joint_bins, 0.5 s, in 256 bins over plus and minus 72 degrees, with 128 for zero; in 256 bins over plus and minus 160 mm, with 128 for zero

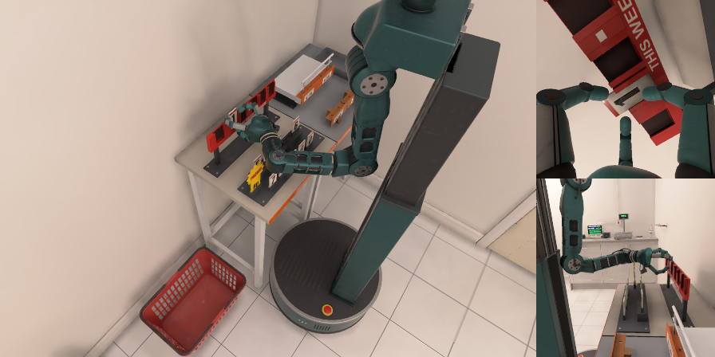R joints -27 -16 110 -98 -72 -30, 478 -14 180, 97 -19 -18, 8 88 -47, 53, tips 0 -35 140, 30 17 140, -31 18 141. Torso joints 715. Base. Camera -11 757 1086, 24 -53 -81, -89 -45 3

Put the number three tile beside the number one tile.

115 127 152 145 116 90 92 128 128 128 128 128 128 128 128 128 128 128 128 128
